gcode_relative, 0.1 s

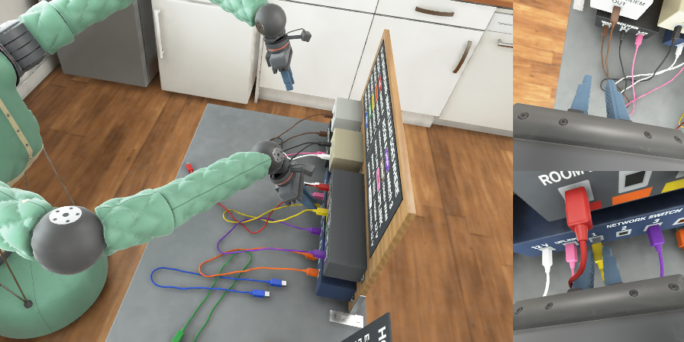R 1029 92 53, 69 6 -72, 7 -100 -1, 14. L 887 415 214, 39 2 -92, 6 -100 0, 22. Camera 968 -635 902, -10 68 -72, 97 23 8

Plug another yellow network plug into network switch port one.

T1 G91 G1 X2.9 Y-0.3 Z0.0 A0.0 B0.0 C0.0 S0.1
T2 G91 G1 X0.0 Y-0.2 Z0.0
